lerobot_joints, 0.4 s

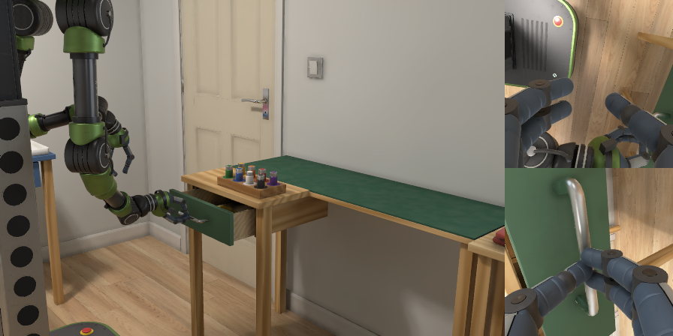R joints -42 -13 65 -128 -59 -37, 454 -88 705, 83 0 -56, -56 2 -83, 0, tips 0 -6 144, 12 2 146, -12 3 146. L joints -43 -28 132 -29 -76 -134, 298 90 862, 1 0 -100, 100 7 1, 29, tips 0 24 146, 12 -22 147, -12 -22 147. Torso joints 644. Base. Camera -547 -1664 1337, 62 75 -24, 77 -64 0
{"right_j1.pos": -41.6, "right_j2.pos": -12.6, "right_j3.pos": 64.6, "right_j4.pos": -128.4, "right_j5.pos": -58.9, "right_j6.pos": -37.1, "right_grip.pos": 0, "right_thumb_x.pos": 0.0, "right_thumb_y.pos": -5.7, "right_thumb_z.pos": 144.2, "right_index_x.pos": 11.5, "right_index_y.pos": 1.9, "right_index_z.pos": 146.3, "right_middle_x.pos": -11.5, "right_middle_y.pos": 2.8, "right_middle_z.pos": 146.2, "left_j1.pos": -42.7, "left_j2.pos": -27.7, "left_j3.pos": 132.1, "left_j4.pos": -28.8, "left_j5.pos": -75.9, "left_j6.pos": -133.5, "left_grip.pos": 23, "left_thumb_x.pos": 0.0, "left_thumb_y.pos": 23.5, "left_thumb_z.pos": 146.0, "left_index_x.pos": 11.5, "left_index_y.pos": -22.1, "left_index_z.pos": 146.8, "left_middle_x.pos": -11.5, "left_middle_y.pos": -22.5, "left_middle_z.pos": 146.6, "t1.pos": 643.8, "forward.pos": 0.0, "left.pos": 0.0, "turn_left.pos": 0.0}

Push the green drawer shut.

{"right_j1.pos": -34.8, "right_j2.pos": -7.8, "right_j3.pos": 60.1, "right_j4.pos": -134.6, "right_j5.pos": -55.0, "right_j6.pos": -33.3, "right_grip.pos": 0, "right_thumb_x.pos": 0.0, "right_thumb_y.pos": -4.8, "right_thumb_z.pos": 143.9, "right_index_x.pos": 11.5, "right_index_y.pos": -0.3, "right_index_z.pos": 146.1, "right_middle_x.pos": -11.5, "right_middle_y.pos": 0.8, "right_middle_z.pos": 146.0, "left_j1.pos": -42.6, "left_j2.pos": -27.6, "left_j3.pos": 132.0, "left_j4.pos": -28.7, "left_j5.pos": -75.9, "left_j6.pos": -133.6, "left_grip.pos": 23, "left_thumb_x.pos": 0.0, "left_thumb_y.pos": 24.3, "left_thumb_z.pos": 145.6, "left_index_x.pos": 11.5, "left_index_y.pos": -22.4, "left_index_z.pos": 146.9, "left_middle_x.pos": -11.5, "left_middle_y.pos": -22.7, "left_middle_z.pos": 146.9, "t1.pos": 643.8, "forward.pos": 0.0, "left.pos": 0.0, "turn_left.pos": 0.0}
